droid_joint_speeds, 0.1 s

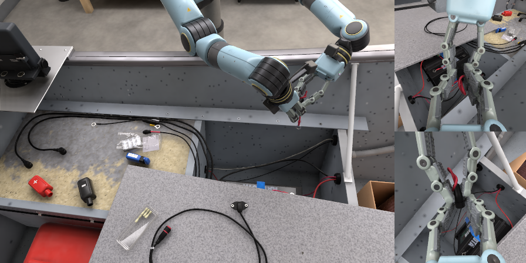R joints 60 6 52 33 -107 99, 652 -198 133, 5 47 -88, 100 -7 3, 26. L joints 66 -19 22 -126 70 -81, 650 -170 151, 7 -89 -46, -100 -8 0, 14. Torso joints 505. Camera 928 -654 792, -50 26 -83, 59 80 -11

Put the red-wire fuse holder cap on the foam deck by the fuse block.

[0.02, 0.01, -0.05, 0.00, 0.03, -0.03, 0.75, 0.00, 0.00, 0.01, 0.00, 0.00, 0.00, 1.00, 0.000]
